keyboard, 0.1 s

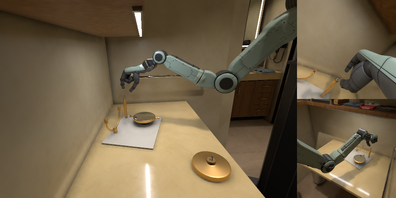R -133 220 842, -34 93 11, -89 -36 27, 16, tips 19 32 148, 20 81 150, 8 52 90, -13 48 79. Base. Camera 426, -1 33 94, 100 4 0

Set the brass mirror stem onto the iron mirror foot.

-
